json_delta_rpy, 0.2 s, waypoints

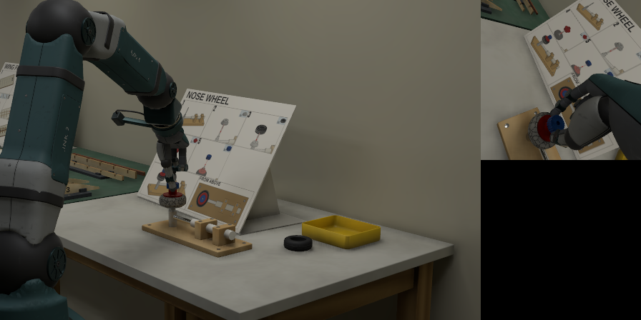R 520 331 956, 0 0 -100, 83 56 0, 7, tips 6 31 124, 23 61 126, 7 45 70. Base. Camera -364 -1057 1314, 60 78 -18, 80 -61 2

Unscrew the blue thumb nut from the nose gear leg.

{"arm": {"position": {"x": 0.5, "y": -0.1, "z": -0.3}, "rotation": {"roll": -0.1, "pitch": 0.0, "yaw": 0.0}, "grip": 0.00, "thumb": {"thumb_x": 5.2, "thumb_y": 21.4, "thumb_z": -4.2}, "index": {"index_x": -1.7, "index_y": -18.2, "index_z": -6.1}, "middle": {"middle_x": -0.1, "middle_y": 0.0, "middle_z": -0.7}}, "base": {"forward": 0.1, "left": 0.0, "turn_left": 0.0}}
